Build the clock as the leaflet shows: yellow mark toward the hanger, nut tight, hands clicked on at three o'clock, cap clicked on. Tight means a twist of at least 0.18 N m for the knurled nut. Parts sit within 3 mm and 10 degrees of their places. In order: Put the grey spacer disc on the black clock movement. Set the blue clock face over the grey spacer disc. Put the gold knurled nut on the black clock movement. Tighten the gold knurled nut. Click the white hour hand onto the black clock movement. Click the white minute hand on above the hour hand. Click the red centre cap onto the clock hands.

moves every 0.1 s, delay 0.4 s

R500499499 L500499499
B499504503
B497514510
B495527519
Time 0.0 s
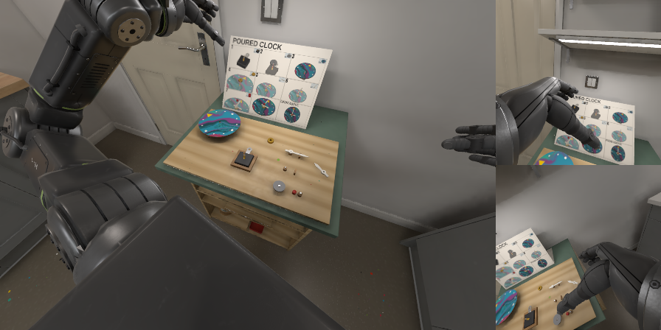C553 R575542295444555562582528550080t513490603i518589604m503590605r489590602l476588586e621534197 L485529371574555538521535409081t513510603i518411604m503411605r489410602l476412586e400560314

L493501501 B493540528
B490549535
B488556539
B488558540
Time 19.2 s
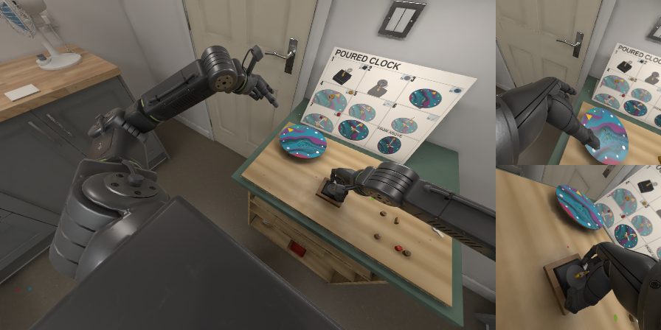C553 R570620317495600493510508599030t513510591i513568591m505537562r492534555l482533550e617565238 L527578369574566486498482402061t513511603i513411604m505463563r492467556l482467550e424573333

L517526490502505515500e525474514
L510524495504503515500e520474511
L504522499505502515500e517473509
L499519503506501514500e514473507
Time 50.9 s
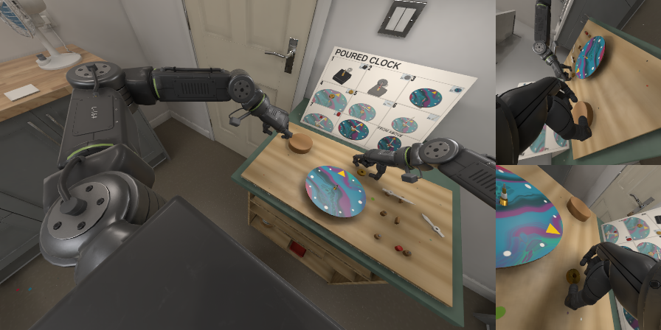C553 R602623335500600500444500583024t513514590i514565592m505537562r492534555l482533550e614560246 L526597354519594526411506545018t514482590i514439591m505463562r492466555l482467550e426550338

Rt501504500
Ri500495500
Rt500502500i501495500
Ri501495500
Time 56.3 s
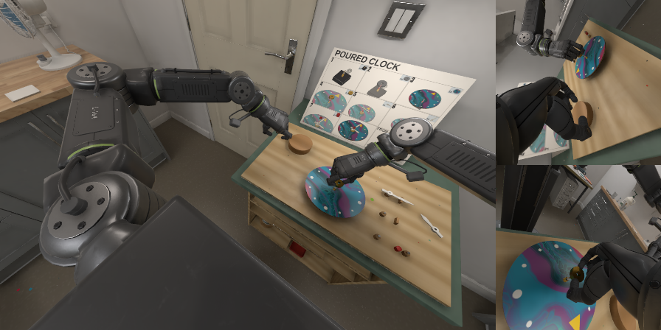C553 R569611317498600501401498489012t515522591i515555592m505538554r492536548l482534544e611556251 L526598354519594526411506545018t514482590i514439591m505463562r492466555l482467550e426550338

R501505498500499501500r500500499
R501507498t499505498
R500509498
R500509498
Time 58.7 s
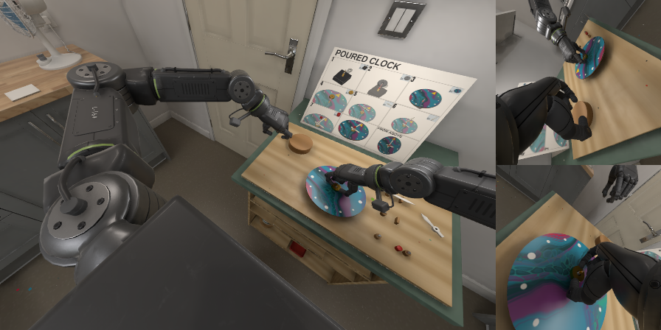C553 R571617316501600502452499588011t514523590i515556591m505538553r492536547l482535543e617541238 L526598354520594526411506545018t514482590i514439591m505463562r492466555l482467550e426550337

R501499498502555500500e489519525
R500499498501555500500e482502535
R500500498501555499500e473484545
R500500497500555499500e461467552
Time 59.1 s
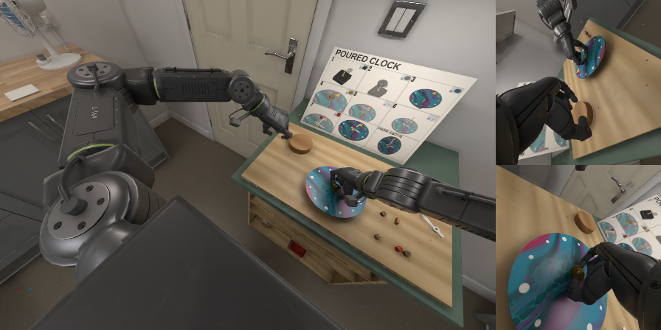C553 R571618316501600501503499600011t515523590i515556591m505538553r492536547l482535543e618549239 L526598354519594526411506545018t514482590i514439591m505463562r492466555l482467550e426550338

R500500497500555498500e451452553
R500499497500555498500e441448551
R500499497500555498500e438454544
R500499498500553499500e441467536
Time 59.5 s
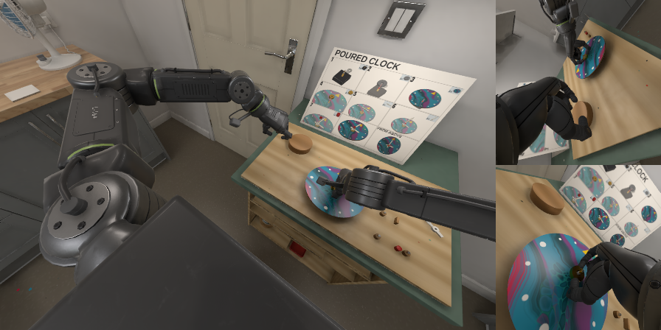C553 R571618316501600500569499572011t515523590i515555591m505538553r492536547l482535543e610546252 L526598354519594526411506545018t514482590i514439591m505463562r492466555l482467550e426550338

R500499498500547499500e451479526
R500499498500537499500e464489518
R500499498500522499500
hold
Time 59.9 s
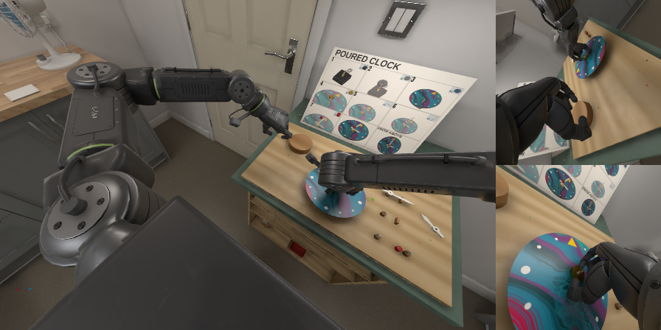C553 R571618315502600499599498517011t515522590i515555591m505538553r492536547l482535543e591530267 L526598354519594526411506545018t514482590i514439591m505463562r492466555l482467550e427550337

hold
hold
hold
R501499499500498500500t500503499i501495497
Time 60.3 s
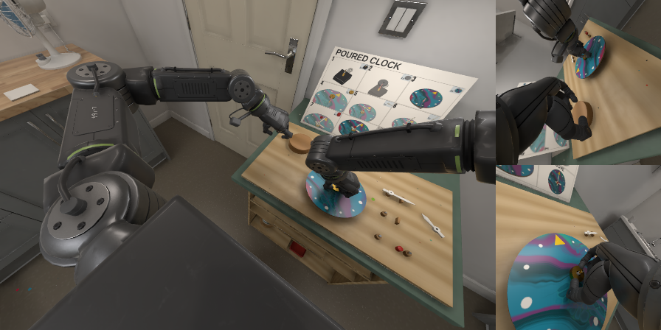C553 R571617315503600498600497491011t515522590i515555591m505538553r492536547l482535543e582527271 L526597354519594526411506545018t514482590i514439591m505463562r492466555l482467550e427550337

R501499499500494501500t500501500i500499500
R501498499500484501500t500499500i500501500
R501497499501473502500t500498500i500502500
R501497499501458502500t499497500i500502500
R501496499501446503500t499497500i500503500e533493474
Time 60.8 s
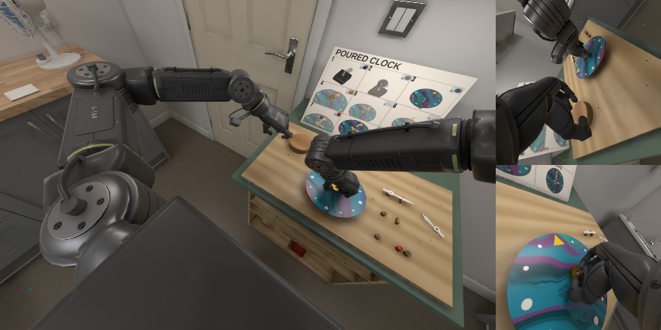C553 R571617315503600498600497492011t515522591i515555591m505538553r492536547l482535543e582527271 L526597354519594526411506545018t514482590i514439591m505463562r492466555l482467550e426550337

R500497499500438502500t499495500i499506500m500499502r500500501l500500501e550507465
R500498499500435501500t499496499i499505500m500500505r500498503l500499503e558518458
R500499499501434501500t500498500m500500505r500499505e559528452
R501499499501434501500i499501500m500500505r500499503l501498504e552529450
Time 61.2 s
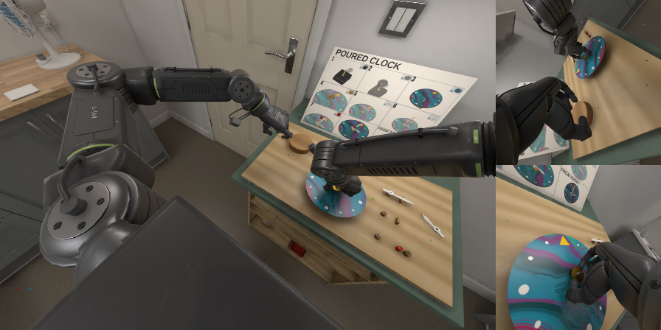C553 R571617315501600499594500535016t515519591i515557592m505538553r492536547l482535543e588523266 L526598354520594526411506545018t514482590i514439591m505463562r492466555l482467550e426550337

R501499499501435501500t500501500m500500504r500500502l500500503e542524452
R501500499501437501500m500499504r500500502e529517462
R500499500502446501500l500500501e515505476
R500499500502457501500r500500502l500500501
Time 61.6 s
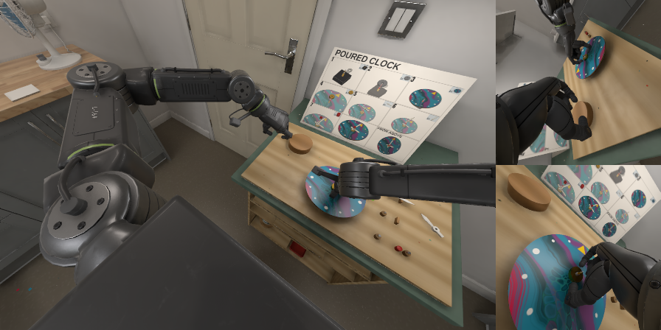C553 R570617316500600498542502591021t514515591i514562592m505537558r492534551l482534546e606530251 L526598354519594526411506545018t514482590i514439591m505463562r492466555l482467550e426550338

R500499500502465501500r500500502e490479505
R500498501501470501500e490483508
R500498502501469500500r500500502l501499501e506516498
R500498502501465500500
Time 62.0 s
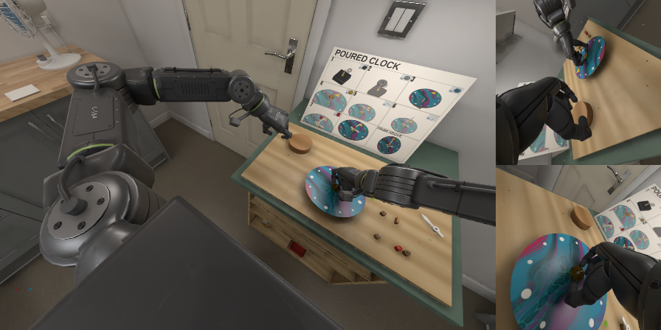C553 R570617316501600499477502597020t514516591i514562592m505536562r492534553l482533549e613533242 L526598354519594526411506545018t514482590i514439591m505463562r492466555l482467550e426550338

R500499499500460501500
R500499497500453502500
R499499497500445502500
R498500498501442501500
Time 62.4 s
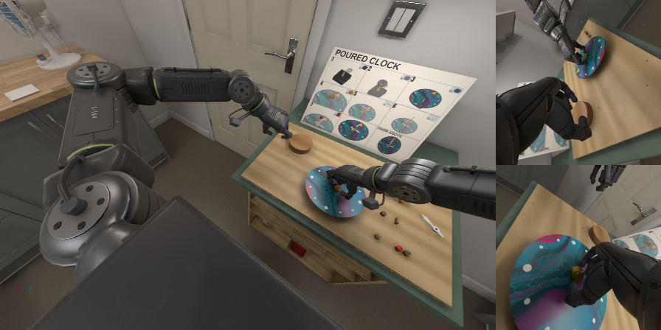C553 R571616317501600499447501585020t514516591i514562592m505536562r492534555l482533550e614534242 L526598354520594526411506545018t514482590i514439591m505463562r492466555l482467550e426550337

R498501499501445501500e483527531
R498503499501455501500t500505500i500495500
R499503498500468500500
R499502498500481500500i500495500
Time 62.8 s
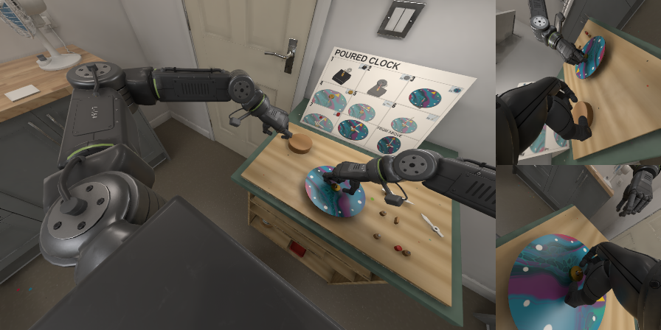C553 R570616316501600499406501535020t514516591i514562592m505536562r492534556l482533550e615553243 L526598354519594527411506545018t514482590i514439591m505463562r492466555l482467550e426550338

R500501499500493499500i501495500
R500500499500506499500t500502500i500495500e501497499
R501500499500519499500i500497500
R501500499500531500500t500499499i500499499
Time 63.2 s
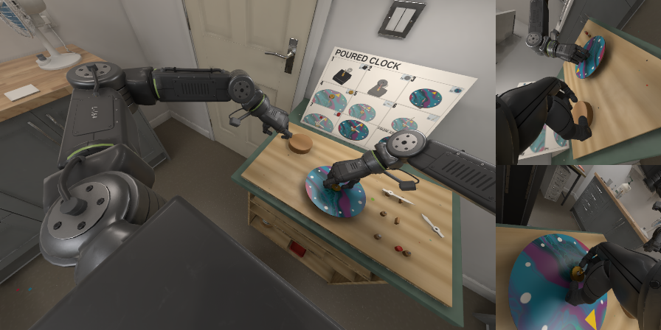C553 R570617316499600500400499492014t514521591i514558592m505536562r492534556l482533550e611557251 L526598354519594526411506545018t514482590i514439591m505463562r492466555l482467550e426550337

R501500498500542500500t501502499i501496498m500500499r500500498l500500499e516488474
R502500498500549500500t501505498i501494497m500500497l500500498
R502499499501553500500r500500497e512469475
R501499499501551501500t501506498i501492497m500500497l501500498
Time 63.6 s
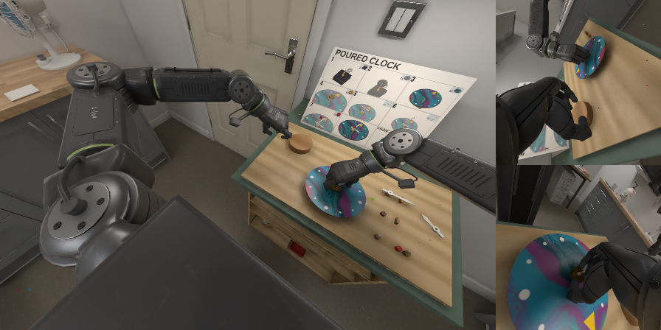C553 R570618316500600500400500508012t514521591i514555592m505536562r492534556l482533550e613556248 L526598354520594526411506545018t514482590i514439591m505463562r492466555l482467550e426550337

R501499498501545501500m500500497r500500498l501500498
R501499498501540501500r500500498
R501499497501536501500m500500497r500500498l500500498e488460507
R500499496500536501500r500500498l500500498e499491499
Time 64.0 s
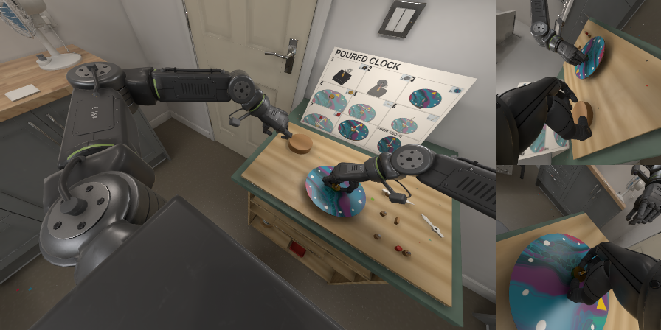C553 R570618317501600499422502563011t514522590i515555591m505536559r492534553l482533548e617547241 L526597354519594526411506545018t514482590i514439591m505463562r492466555l482467550e426550338

R500499497500537500500e508519493
R501499498501542500500m500500498r500500498l500501498
R502499499502548499500
R502498499502553499500e496523515
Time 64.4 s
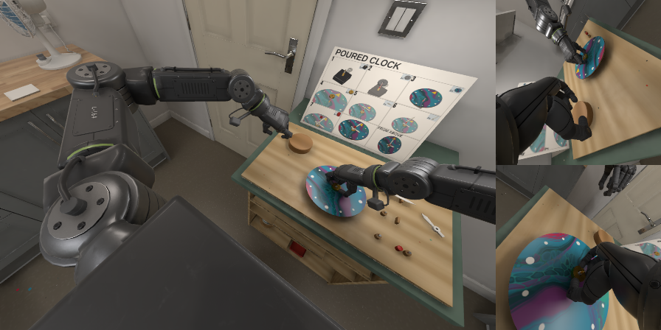C553 R571618316500600499453501588010t515523590i515555591m505536556r492534551l483533546e614534241 L526597354520594526411506545018t514482590i514439591m505463562r492466555l482467550e426550338

R501499498501555499500m500501499r499501498l500501499e488511526
R501499498501555499500e481500534
R500500498501554499500e472486541
R500499498500554499500e461472546
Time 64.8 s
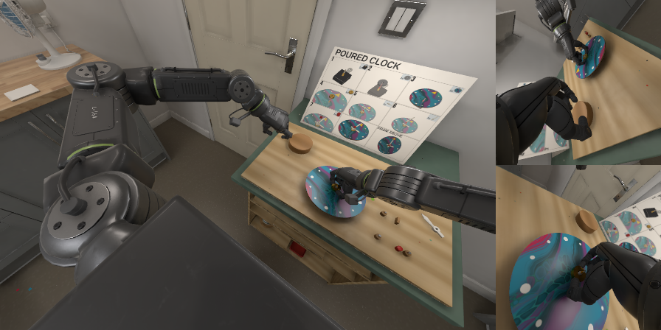C553 R570618316500600499502501600010t515523590i514555591m505536554r492534549l482534544e616544241 L526597354519594526411506545018t514482590i514439591m505463562r492466555l482467550e426550338

R500499498500554499500e453465546
R500499497500555499500t499505498r500501499l500501500e450467542
R500498497500555499500e448471537
R500498498500550499500e452477530
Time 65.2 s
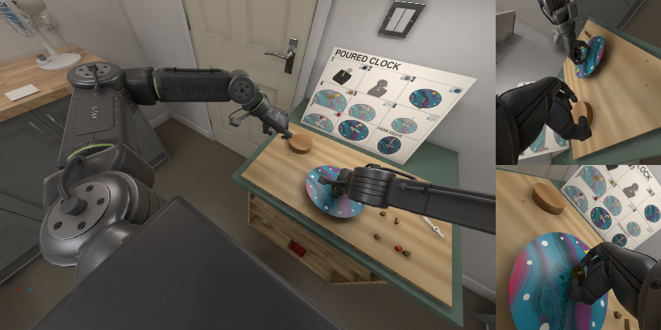C553 R570618316499600500568501573010t515523590i515555591m505537553r491535547l482535543e607541254 L526598354519594526411506545018t514482590i514439591m505463562r492466555l482467550e426550338

R500499498500543499500e459483523
R500499498500530499500
R500499498500516500500e485497508
hold
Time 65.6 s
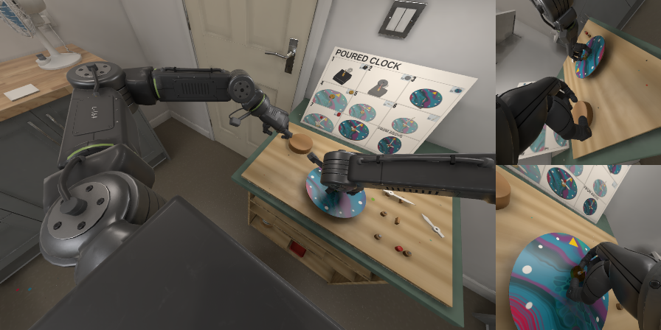C553 R571618315500600500598500518010t515523590i515555591m505537553r491535547l482535543e591530267 L526598354519594526411506545018t514482590i514439591m505463562r492466555l482467550e426550337

hold
hold
Rr500501500
R500499498501498500500t500502499i501496499
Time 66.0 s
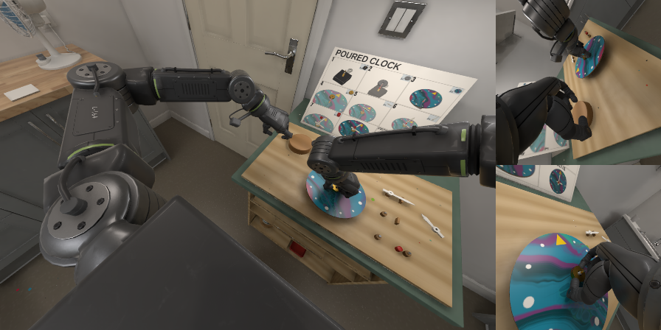C553 R570618315500600500600500491010t514523590i514555592m505537553r491535547l482535543e584528270 L526598354519594526411506545018t514482590i514439591m505463562r492466555l482467550e426550337

R501499498500494500500t500499500i500499500r500499500
R501498498500484500500i500501500r500499500
R501497498500472500500t499498500i499502500
R501496499501457500500t499498500i500502500e513484484
R501496499500446500500t499497500i500503500e530493476
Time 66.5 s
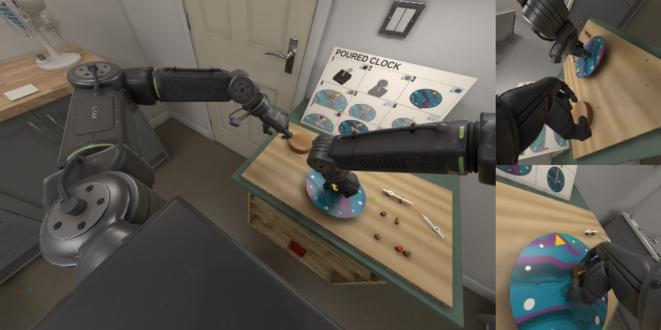C553 R570617315500600500600500493011t515522590i515555592m505537553r491536547l482535543e584527270 L526598354519594526411506545018t514482590i514439591m505463562r492466555l482467550e426550337

R500497499500438501500t499494500i500505499m500499504r500499502l500500502e550511465
R500498499500435501500i499505499m500499506r500499505l501498504e559522457
R501499500501435501500t499498500m500499506l501497504e555525453
R501499500501435500500t500501500m500500505l500498504e548524452
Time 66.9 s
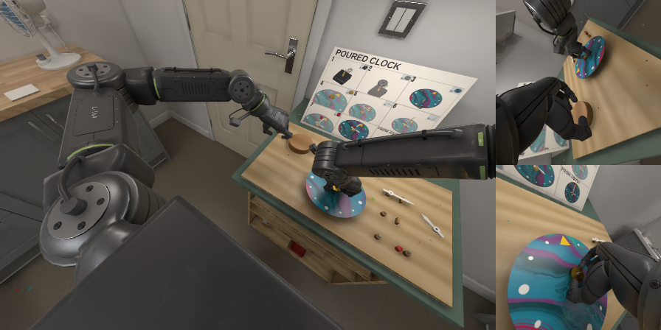C553 R571617315500600500596500528015t514520591i514557592m505537553r492535547l482535543e589523266 L526598354520594526411506545018t514482590i514439591m505463562r492466555l482467550e426550337

R500499500501434500500m500500504r500500502l500500502e538519455
R500499499501436501500r500500502l500500502e529518462
R500499499502445501500e518512474
R500499500502455502500r500500502e507500487
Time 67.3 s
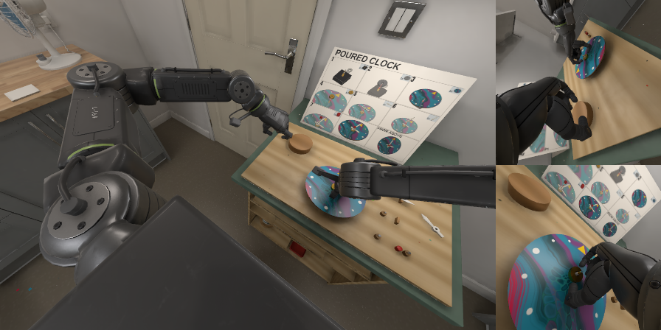C553 R570616316500600498551501586021t513515591i514562591m505536559r492534552l482533547e606530251 L526598354519594526411506545018t514482590i514439591m505463562r492466555l482467550e426550338

R500499500501462502500l500500501
R500498502501465501500e498496502
R500497503502464500500r500500501e510528494
R500498501501462501500
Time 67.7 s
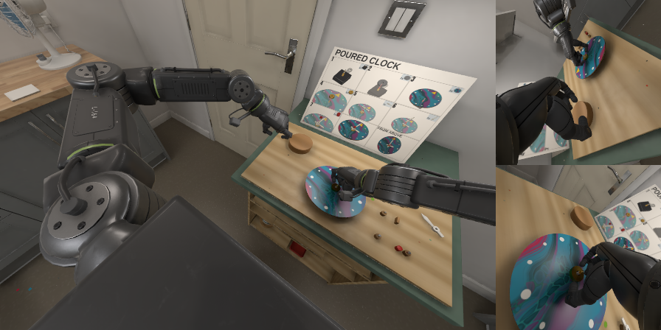C553 R570617316501600499476502597020t514516591i514563591m505536562r492534554l482533549e614534242 L526598354519594526411506545018t514482590i514439591m505463562r492466555l482467550e426550338

R501499498501457501500
R500499498500450501500
R499499499501443501500
R497501499500443502500e485531528
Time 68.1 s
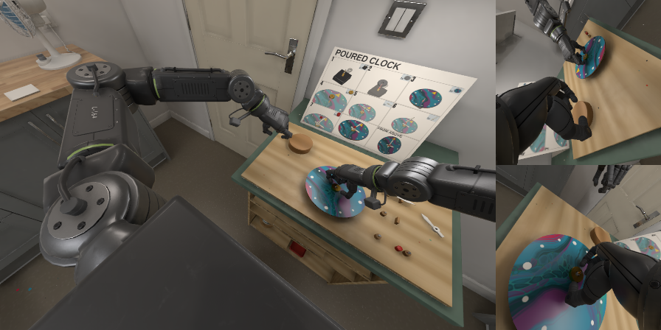C553 R570616317502600499442501582020t514517591i514563591m505536562r492534555l482533550e616539240 L526598354520594526411506545018t514482590i514439591m505463562r492466555l482467550e426550337

R498502499500449502500t500503500i500497500e481516532
R498503499500461501500t501505500i501495500
R499502499501474500500
R500502498i500495500
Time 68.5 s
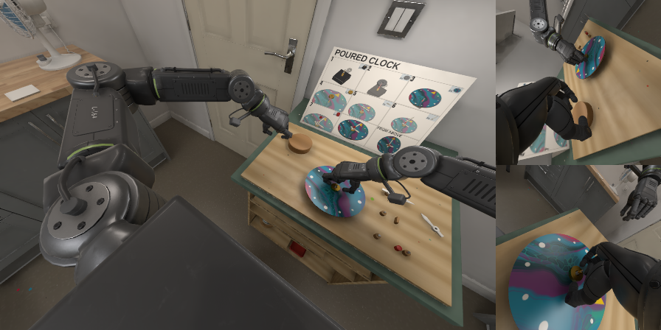C553 R570616317501600500406501535020t514517591i514563591m505536562r492534555l482533550e615554245 L526598354519594527411506545018t514482590i514439591m505463562r492466555l482467550e426550338

R500501498500499499500i500495501
R501500498500513499500t500501500
R501499499500525499500t499498500i500499500e510493486
R501500499500537500500t500501499i501498498m500500499r500500499
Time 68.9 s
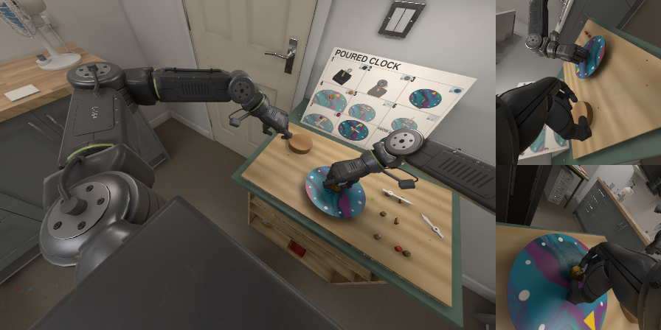C553 R570618316499600500400499491014t514521591i514558591m505536562r492534555l482533550e610557252 L526598354519594526411506545018t514482590i514439591m505463562r492466555l482467550e426550337

R501500499500546500500t500504498i501495497m500500497r500500497l501500498e515483474 Le502501501
R502499499501552500500t501506498i501494497
R502498498501553500500m500500497e508463480
R501498498501547501500t501506498i501492497m500500497r500500498l501500498
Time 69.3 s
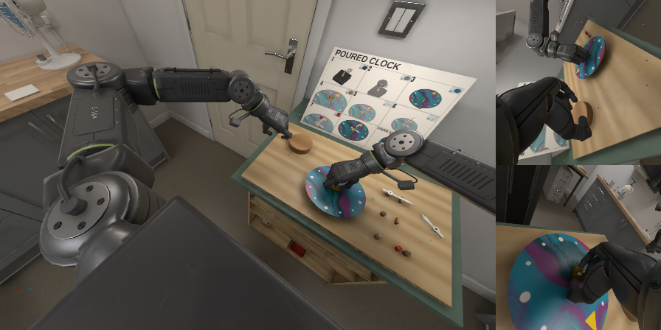C553 R570618316501600500401501514013t514520591i514555592m505536562r492534555l482533550e613555247 L526598354519594526411506545018t514482590i514439591m505463562r492466555l482467550e426550337

R500498498501539501500r500500498
R500499499501534501500m500500497r500500498l500500498
R500499497500532501500i501493498r500500498l500500498e483459512
R499499496500531501500m500500497r500500498e497490501
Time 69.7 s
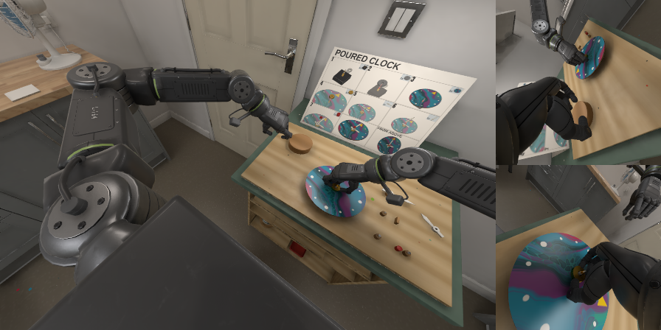C553 R570618317502600499422502562011t514522590i515555591m505536559r492534553l482533548e616544241 L526598354519594526411506545018t514482590i514439591m505463562r492466555l482467550e426550338

R500499497500532501500e511519490
R501499498501535500500t500505498m500501498r500501498l500501498
R502498499501542500500
R502498499501549499500e501525508
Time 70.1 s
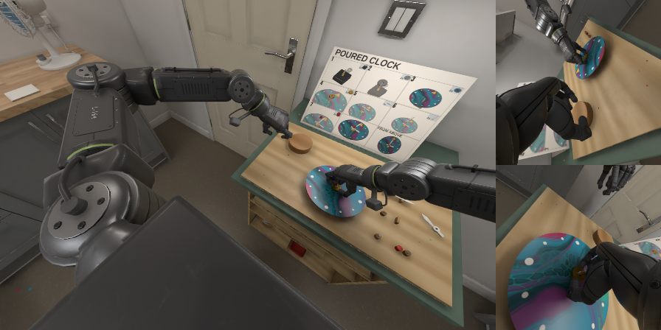C553 R570618316500600499458501591010t514523590i514555592m505536555r492534550l482533545e612531243 L526598354520594526411506545018t514482590i514439591m505463562r492466555l482467550e426550337

R501499499501554499500
R501499498501555499500m500501499r500501499l500501499e484507530
R500499498501555500500e474491539
R500500498501554500500e463474545
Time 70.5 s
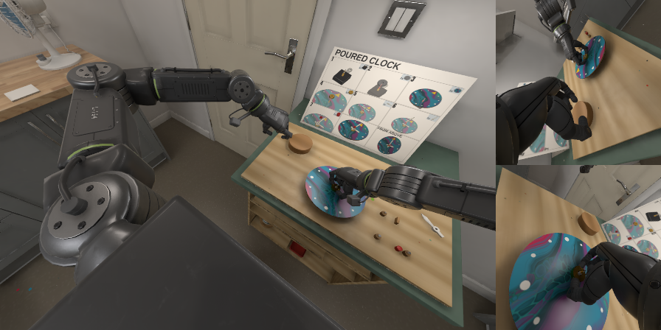C553 R570618316500600499503501600011t514523590i514555592m505537553r492534548l482534544e615541242 L526598354519594526411506545018t514482590i514439591m505463562r492466555l482467550e426550338

R499500498500554499500e454466547
R500499497499555499500e447463544
R500499497499555499500e444467539
R500498497500553499500e445473533
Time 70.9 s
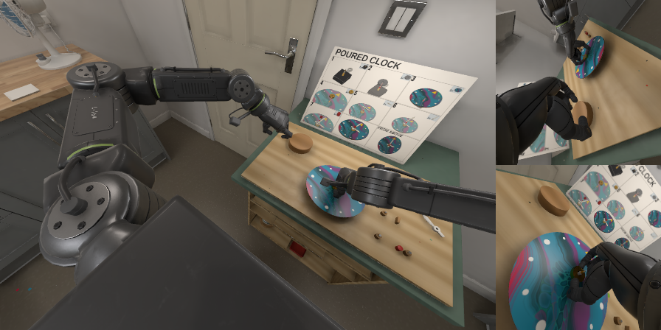C553 R570618316499600500563501578011t514523590i514555592m505538552r492535547l482535543e608540253 L526598354519594526411506545018t514482590i514439591m505463562r492466555l482467550e426550338

R500498498500546499500e456484525
R500498498500536499500
R500498498500521500500
R500499498500510500500
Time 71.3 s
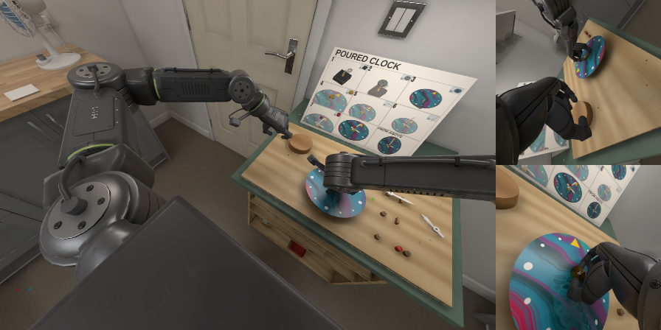C553 R571618315500600500597501524011t515523590i514555592m505538552r492535547l482535543e590528267 L526598354519594526411506545018t514482590i514439591m505463562r492466555l482467550e426550337

hold
hold
R500499499500497500500r499501500
R501499499500494500500t500502499i501497498
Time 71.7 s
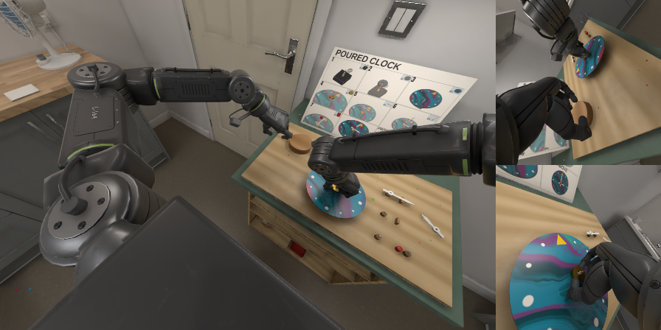C553 R570618315500600500600500492011t514523590i514555592m505538552r492535547l482535543e584527270 L526598354519594526411506545018t514482590i514439591m505463562r492466555l482467550e426550337

R501498499500484500500t500499500i500501500r500499500
R501496499500473500500r501499500
R501496499501458500500t499498500i499502500
R501496498500446500500t499498500e531493475
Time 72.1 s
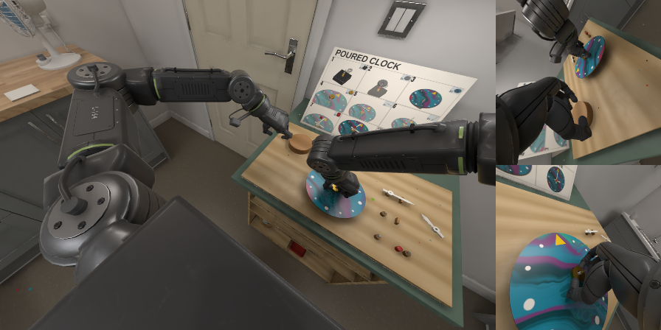C553 R570618315500600499600500494011t515523590i514555592m505538552r491536547l482535543e584527271 L526598354519594526411506545018t514482590i514439591m505463562r492466555l482467550e426550337

R500497499500438501500t499496501i500504500e549510465
R500498499500435501500t499494500i500505500m500499504r500499502l500499503e558522457
R501499500501435501500t499496499m500500505r499499505e555524453
R501499499501435501500t500499499i500503499m500500505l500498505e547522452
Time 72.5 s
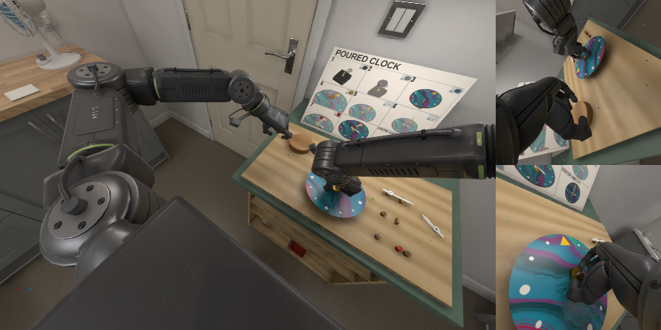C553 R571617316500600499593500536014t515520591i514557592m505538552r492535547l482535543e589524266 L526598354520594526411506545018t514482590i514439591m505463562r492466555l482467550e426550337

R500499499501434500500m500500505l500499503e538519455
R500500499501436501500m500499504r500500502e530518461
R500499499502444501500m500499504r500500502l500500501e519513473
R500499500502453502500l501500501e506498488
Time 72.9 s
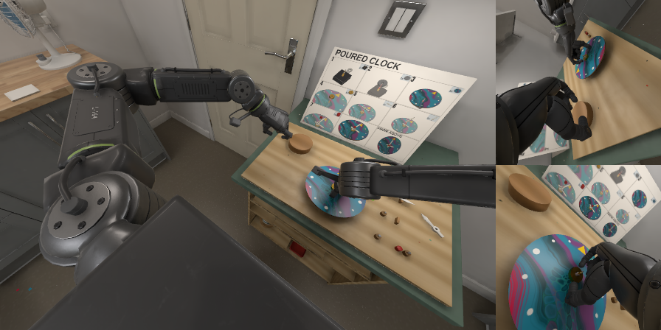C553 R570616316500600498542501591022t513516590i514562592m505538557r492534551l482534546e606530251 L526598354519594526411506545018t514482590i514439591m505463562r492466555l482467550e426550338

R501498501502460501500r500500502l501500501e498492499
R501498502501463501500r500500502l500500501e503508498
R500498502501461501500l500500502
R500499500501459501500
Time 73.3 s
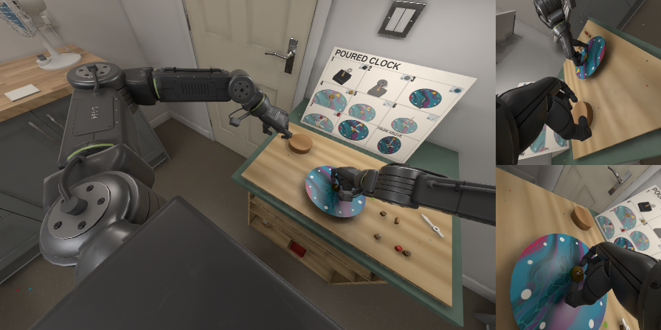C553 R570617316501600498481502598021t514516590i514563591m505537561r492534553l482533548e614534241 L526598354519594526411506545018t514482590i514439591m505463562r492466555l482467550e426550338

R499499498501453501500
R499499498500446501500e498546513
R498500499500442502500
R498501499500444502500e483526531
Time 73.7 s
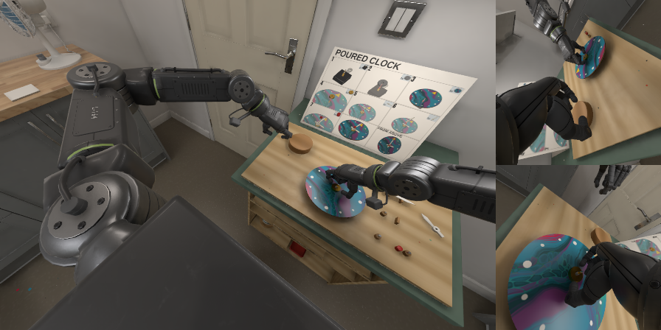C553 R571616317501600499439502579020t514517590i514563591m505537562r492534555l482533550e616541240 L526598354520594526411506545018t514482590i514439591m505463562r492466555l482467550e426550338

R498502499501453501500t500505500i500495500
R498503499501466500500
R499502499500480500500i500495500
R500501498500492500500i500495500
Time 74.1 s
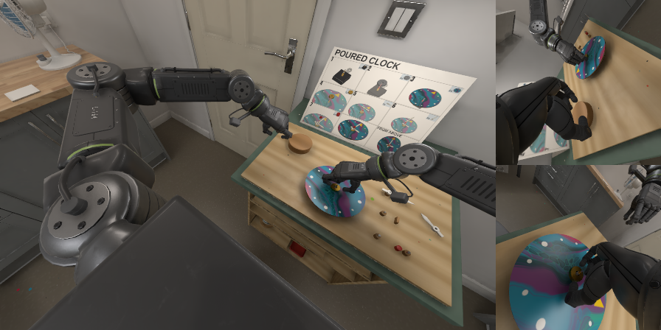C553 R570616316500600500402500521020t514517590i514563591m505537562r492534556l482533550e614555246 L526598354519594526411506545018t514482590i514439591m505463562r492466555l482467550e426550338

R500500499500505499500i500495500
R501500499500517499500t500496500i501495500e507494489
R501500499500529499500t500499500i500499500
R501500498500541500500t500503499i500498499m500500499r500500499l500500499
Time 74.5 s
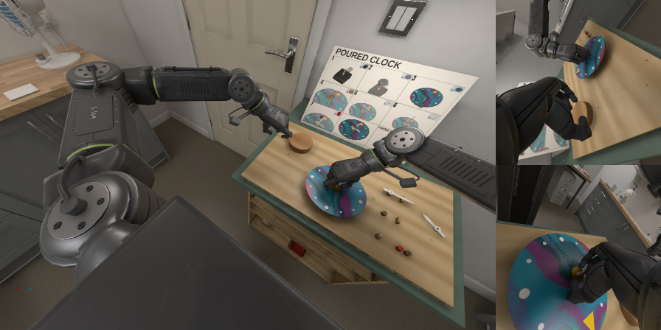C553 R570617316499600500401499490013t514521590i514557591m505537562r492534556l482533550e610557252 L526597354519594526411506545018t514482590i514439591m505463562r492466555l482467550e426550337

R502500498500549500500t501506498i501495497m500500497r500500497l501500498e516482472 Le503500501
R502499499501553501500t501506498i501494497
R501499499501552501500m500500497l501500498
R501499498501546501500m500500497r500500498l500500498e497455496
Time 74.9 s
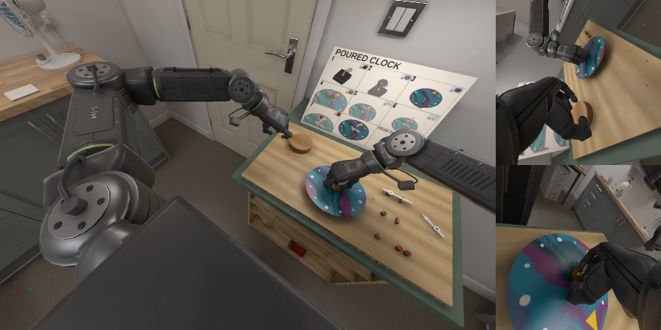C553 R570618316501600500402501519013t514520590i515555592m505537562r492534555l482533550e614555246 L526598354520594526411506545018t514482590i514439591m505463562r492466555l482467550e426550338

R501499498501540501500r500500498e489448505
R500499497500536500500t499503499m500500497r500500498l500500498e488457507
R499499496500536500500e498491500
R500499497500537501500m500500498r500500498l500501498e508518492
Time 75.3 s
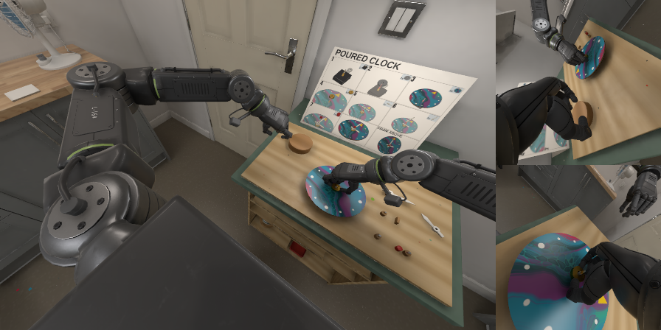C553 R570618317501600499426501567011t515522590i514556591m505537559r492534553l483533548e617544240 L526597354519594526411506545018t514482590i514439591m505463562r492466555l482467550e426550338

R501499498501542501500m500500498r500500498
R502499499502548500500
R501499499501552499500m500501498r500501498l500501498e496523515
R501499499501554499500e489512525
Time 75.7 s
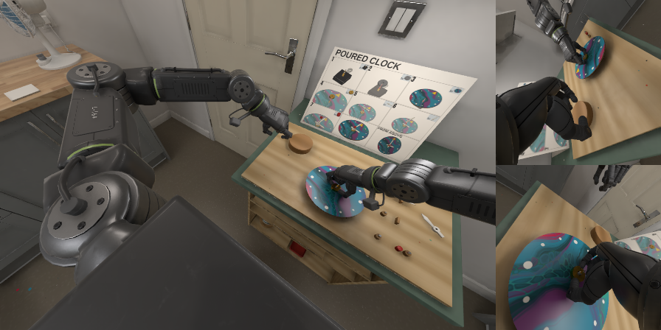C553 R571618316501600499461502592011t514522590i514556591m505537555r492534551l482533546e615537240 L526598354520594526411506545018t514482590i514439591m505463562r492466555l482467550e426550337

R500499498501555500500e482501533
R500499498501555500500e473487540
R500499497500555500500i501493497r500501499e461473546
R500499497500555499500e454465546
